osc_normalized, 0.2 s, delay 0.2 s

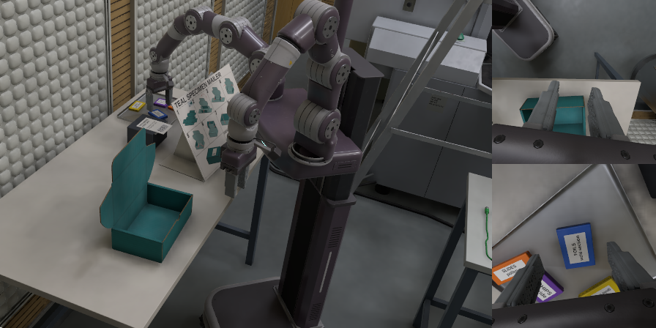R 326 -616 56, -1 0 -100, 90 44 -1, 85. L 328 306 313, -1 0 -100, 76 65 -1, 40. Base. Camera 757 1329 1125, -33 -76 -55, -94 33 11

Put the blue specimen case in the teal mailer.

[-0.003, 0.004, -0.015, 0.002, -0.001, 0.011, -0.67, -0.003, 0.002, 0.000, 0.000, 0.000, 0.000, 0.15, 0.000, 0.000, 0.000]
